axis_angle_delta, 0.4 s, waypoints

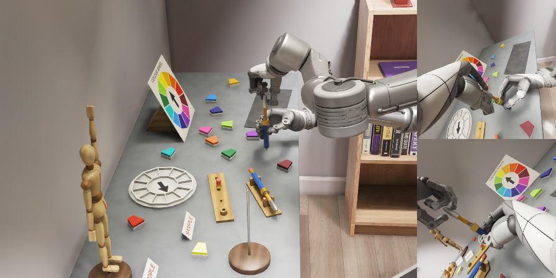R 637 18 103, 32 95 3, 95 -32 4, 8, tips 16 37 134, 23 61 136, 7 61 135, -10 60 131. L 636 26 201, 5 -5 -100, -70 71 -7, 7, tips 17 -34 122, 18 -66 124, 7 -48 70, -11 -46 62. Base. Camera 400 1544 1025, 22 -82 -52, -97 -23 -5

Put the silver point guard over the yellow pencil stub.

right position: 0.0 0.0 0.0; gripper: 0.0; thumb: 0.3 2.6 -1.0; index: -0.1 -1.6 -0.6; middle: 0.0 -0.5 -0.2; ring: 0.0 -0.3 -0.1
left position: -0.1 0.1 0.7; gripper: 1.2; thumb: -0.1 0.3 0.0; index: 0.0 -0.5 0.0; middle: -0.1 0.1 1.0; ring: 0.0 0.2 0.8
base: 0.0 0.0 0.0
